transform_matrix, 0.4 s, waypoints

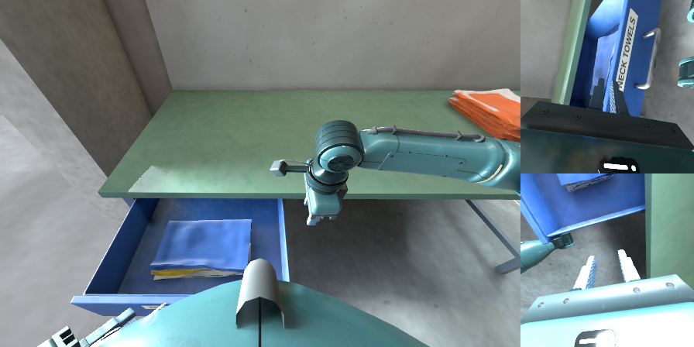R 381 -117 893, 13 -1 -99, 99 -2 13, 40. L 188 260 798, 75 -53 -40, -47 0 -88, 12. Base. Head 0 45. Camera 111 0 1286, 71 0 -71, 0 -100 0
right matrix: 0.019 0.991 0.130 0.381 1.000 -0.019 -0.005 -0.117 -0.003 0.131 -0.991 0.893; gripper: 0.040
left matrix: -0.466 -0.473 0.748 0.188 -0.849 -0.001 -0.529 0.260 0.251 -0.881 -0.401 0.798; gripper: 0.012
base: 0.000 0.000 0.000
head: -0.001 0.787

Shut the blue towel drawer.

right matrix: 0.019 0.991 0.130 0.380 1.000 -0.019 -0.005 -0.117 -0.002 0.130 -0.991 0.893
left matrix: -0.425 -0.513 0.746 0.178 -0.870 0.003 -0.494 0.237 0.251 -0.859 -0.447 0.754
head: -0.001 0.786
